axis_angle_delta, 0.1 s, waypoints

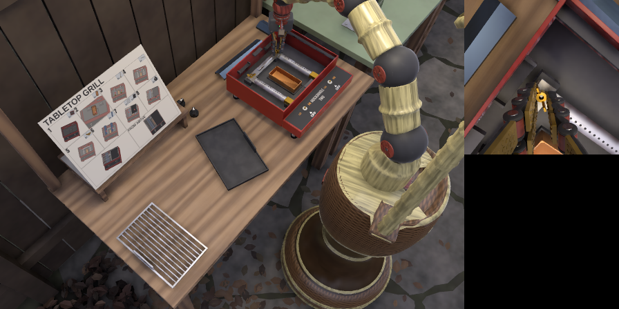R 588 -415 907, 0 0 -100, -89 -45 0, 12. Base. Camera 185 793 2218, 23 -44 -87, -89 -45 0

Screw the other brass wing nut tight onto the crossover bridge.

position: 0.1 -0.1 -0.4; rotation: -0.01 -0.01 -1.00 39.3; gripper: 0.0
base: 0.0 -0.1 0.0
